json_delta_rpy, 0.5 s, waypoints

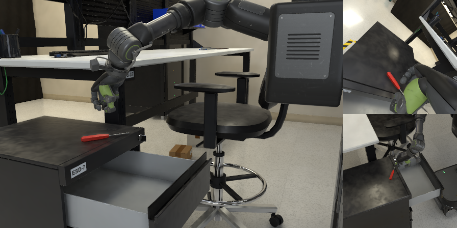R 556 77 784, -4 -1 -100, 91 -41 -3, 16, tips 19 28 97, 20 71 98, 7 50 71, -12 46 63, -25 44 58. Camera 17 778 975, 41 -88 -22, -91 -42 -1

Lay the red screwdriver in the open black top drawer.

{"arm": {"position": {"x": 67.1, "y": -44.8, "z": -70.9}, "rotation": {"roll": 1.6, "pitch": -3.7, "yaw": -10.1}, "grip": 0.21, "thumb": {"thumb_x": 0.0, "thumb_y": 0.5, "thumb_z": -0.1}, "index": {"index_x": -0.2, "index_y": 1.2, "index_z": 0.3}, "middle": {"middle_x": 0.2, "middle_y": 0.1, "middle_z": 0.3}, "ring": {"ring_x": 0.0, "ring_y": 0.0, "ring_z": 0.9}, "little": {"little_x": 0.2, "little_y": 0.1, "little_z": 0.3}}}
